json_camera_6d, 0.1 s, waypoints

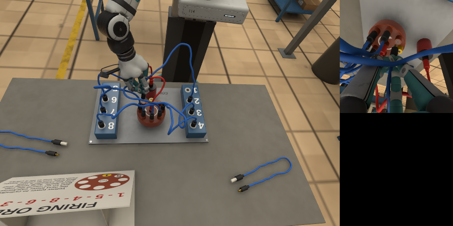R -106 -96 718, 21 59 78, 54 -74 41, 2, tips 0 -12 148, 6 -3 150, 6 8 152, -4 4 150, -17 -8 147. Base. Camera 1537, 12 -53 -84
{"arm": {"position": [-0.106, -0.096, 0.718], "rotation": [-0.819, -0.334, 0.468, 0.536, -0.737, 0.412], "gripper": 0.002, "thumb": [0.000, -0.012, 0.148], "index": [0.006, -0.003, 0.150], "middle": [0.006, 0.008, 0.152], "ring": [-0.004, 0.004, 0.150], "little": [-0.017, -0.008, 0.147]}, "base": [0.000, 0.000, 0.000]}

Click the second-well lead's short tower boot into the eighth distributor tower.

{"arm": {"position": [-0.106, -0.095, 0.719], "rotation": [-0.820, -0.331, 0.468, 0.536, -0.732, 0.421], "gripper": 0.000, "thumb": [0.000, -0.003, 0.143], "index": [-0.007, 0.002, 0.144], "middle": [-0.004, -0.005, 0.144], "ring": [0.005, -0.006, 0.143], "little": [-0.009, -0.003, 0.142]}, "base": [0.000, 0.000, 0.000]}
